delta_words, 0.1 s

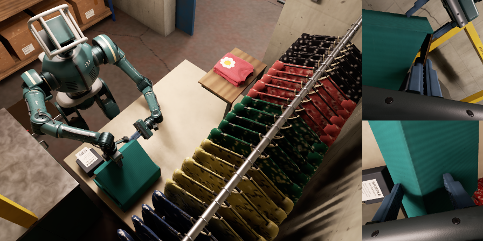R -296 1250 553, 2 100 -1, 75 -2 -66, 65. L -237 1269 675, -65 1 -76, -58 -64 50, 2. Base. Camera 1501, 2 84 54, 100 -3 0

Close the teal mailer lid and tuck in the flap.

R right 1 down 2 near 1 tipaway 0 close 10 L up 1 tipaway 0 close 2 B500500500
